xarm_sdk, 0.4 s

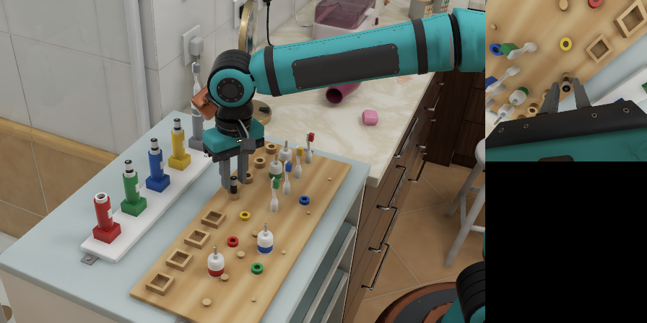R 547 307 45, -1 0 -100, 34 94 0, 26. Camera -32 1012 735, 51 -64 -58, -78 -63 1
arm.set_servo_cartesian([547.2, 307.3, 45.1, -179.8, -0.3, 160.2])
arm.set_gripper_position(203)

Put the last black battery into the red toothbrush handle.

arm.set_servo_cartesian([547.1, 308.2, 42.7, -180.3, -0.2, 160.2])
arm.set_gripper_position(2)
